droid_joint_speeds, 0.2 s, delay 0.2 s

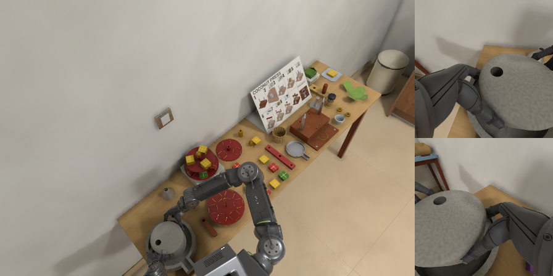R joints 95 38 -113 103 93 -30 51, 500 -18 890, -37 44 -82, 89 41 -18, 81, tips 17 -14 102, 24 88 105, 5 90 105, -8 34 55, -18 33 50. L joints 89 53 -110 139 32 -71 147, 433 104 894, 15 -56 -82, -83 -52 20, 81, tips 15 18 100, 23 -93 103, 6 -85 106, -9 -34 55, -19 -33 49. Torso joints 681. Base. Camera -59 49 2257, 49 -31 -81, -66 -75 -11

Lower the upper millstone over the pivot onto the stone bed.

[-0.01, 0.00, 0.01, -0.02, 0.02, -0.01, -0.03, 0.20, -0.011, 0.005, 0.001, 0.000, 0.000, 0.000, 0.000, 0.000, 0.000, 0.000, 0.000, 0.000, 0.000, 0.000, 0.000, -0.01, 0.02, 0.00, 0.00, -0.01, 0.01, -0.01, 0.13, -0.009, -0.003, 0.001, -0.005, 0.000, 0.000, 0.000, -0.021, -0.005, 0.000, 0.000, 0.000, 0.000, 0.000, 0.000, -0.001, 0.000, 0.000, 0.00]
